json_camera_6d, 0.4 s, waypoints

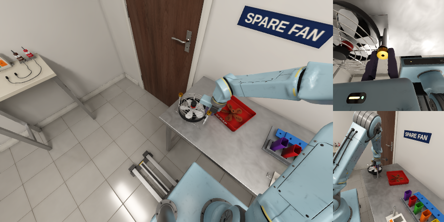R 239 11 631, -1 56 83, 84 46 -30, 23. Camera 660, 0 -56 -83
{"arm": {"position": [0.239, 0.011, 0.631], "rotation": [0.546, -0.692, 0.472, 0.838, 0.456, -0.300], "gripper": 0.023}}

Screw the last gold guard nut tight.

{"arm": {"position": [0.231, 0.015, 0.630], "rotation": [0.996, -0.069, 0.058, 0.090, 0.826, -0.556], "gripper": 0.000}}
